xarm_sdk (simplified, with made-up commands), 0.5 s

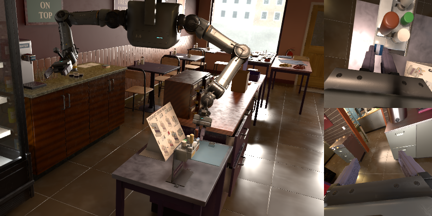R 496 -399 502, 96 14 -24, 9 -97 -22, 94. L 396 376 209, 45 -9 -89, -20 -98 0, 20. Base. Camera 1877 451 860, -93 -18 -32, -21 98 6
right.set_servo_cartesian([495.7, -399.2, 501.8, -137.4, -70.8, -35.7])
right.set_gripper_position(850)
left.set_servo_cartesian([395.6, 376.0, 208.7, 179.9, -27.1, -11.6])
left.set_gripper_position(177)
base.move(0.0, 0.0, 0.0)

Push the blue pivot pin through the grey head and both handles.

right.set_servo_cartesian([496.7, -399.5, 502.4, -137.4, -70.8, -35.7])
left.set_servo_cartesian([399.9, 375.4, 209.6, 179.9, -27.9, -11.6])
left.set_gripper_position(0)
